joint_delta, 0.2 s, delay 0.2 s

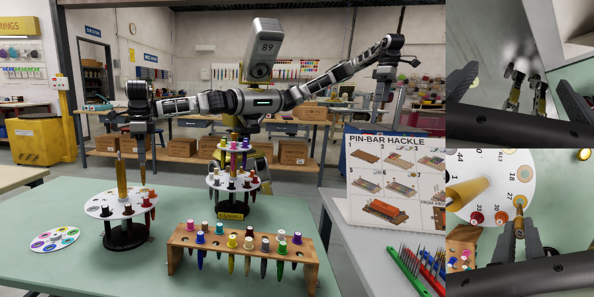R joints 111 114 -91 100 -96 109 -87, 210 -594 248, 0 0 -100, -95 32 0, 13. L joints 130 40 -109 68 -65 108 -139, 489 290 440, 0 0 -100, 23 -97 0, 110. Torso joints 410. Base. Camera 966 -772 477, -81 52 -26, 54 84 2

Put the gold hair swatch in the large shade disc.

R468504500502509470501499 L500500500501500499500500 B500500500
